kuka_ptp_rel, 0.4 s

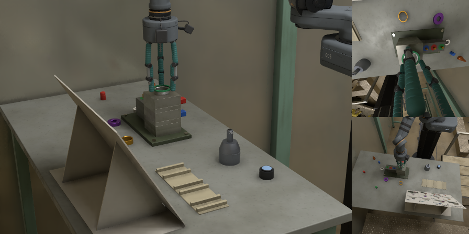R joints 52 -31 45 85 -15 59 -75, 557 -281 158, 0 0 -100, 61 -79 0, 56. Torso joints 869. Camera 1237 1213 719, -40 -83 -38, -90 44 -2

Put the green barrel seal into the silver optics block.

PTP_REL {A1 0.16, A2 -0.18, A3 1.49, A4 0.53, A5 0.75, A6 -2.43, A7 0.75}
GRIP(46.5)
